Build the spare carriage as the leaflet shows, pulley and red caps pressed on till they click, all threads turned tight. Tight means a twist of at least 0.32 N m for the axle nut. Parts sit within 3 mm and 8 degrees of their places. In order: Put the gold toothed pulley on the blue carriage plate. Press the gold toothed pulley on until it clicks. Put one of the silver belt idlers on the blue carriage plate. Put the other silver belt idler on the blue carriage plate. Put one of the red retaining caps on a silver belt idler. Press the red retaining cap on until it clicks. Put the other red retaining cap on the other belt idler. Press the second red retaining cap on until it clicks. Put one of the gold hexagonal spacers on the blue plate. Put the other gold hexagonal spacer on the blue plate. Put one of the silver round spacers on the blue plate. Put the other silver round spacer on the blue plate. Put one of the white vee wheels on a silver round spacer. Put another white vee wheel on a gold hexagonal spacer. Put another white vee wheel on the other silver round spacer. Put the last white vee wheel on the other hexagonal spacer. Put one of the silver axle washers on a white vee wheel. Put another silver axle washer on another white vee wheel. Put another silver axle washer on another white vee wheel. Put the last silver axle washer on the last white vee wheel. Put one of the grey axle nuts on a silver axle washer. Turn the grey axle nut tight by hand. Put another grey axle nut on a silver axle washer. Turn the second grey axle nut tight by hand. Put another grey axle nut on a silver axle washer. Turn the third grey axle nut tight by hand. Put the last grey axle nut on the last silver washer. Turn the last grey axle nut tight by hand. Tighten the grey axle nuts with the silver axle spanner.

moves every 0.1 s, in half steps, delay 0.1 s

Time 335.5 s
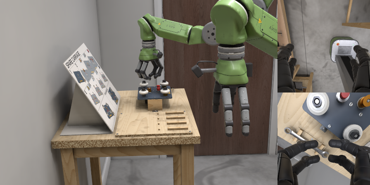C518 R509614649500600499426500433019t518482630i518517631m482517631r482484630e577557615 L550586450500600500501500600126t518574647i518426647m482426647r482574647e614551484

R530548541502414502500
R528544539502420502500
R526538534500430500500
R516528522500454500500
R509518509500476502500
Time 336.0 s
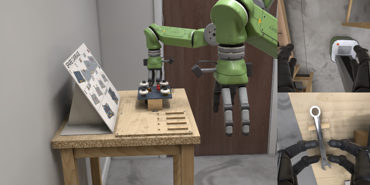C518 R515626660501600499488499401019t518482630i518517631m482517631r482483630e580559619 L550585450500600500501500600126t518574647i518426647m482426647r482574647e614551484

R504508502
R502502500502498500500
hold
hold
hold
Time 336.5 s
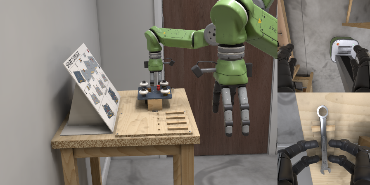C518 R516628661500600500494500400019t518482630i518517631m482517631r482483630e581559620 L550586450500600500501500600126t518574647i518426647m482426647r482574647e614551484

hold
R502502498500502502500e502518498
R502508498
R502514498
R500512498
R504514498
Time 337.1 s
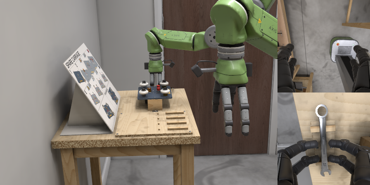C518 R516630660500600500493500400019t518482630i518517631m482517631r482483630e581561619 L550585450500600500501500600126t518574647i518426647m482426647r482574647e614551484

R502506500
R502502500
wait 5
R502498498
hold
hold
hold
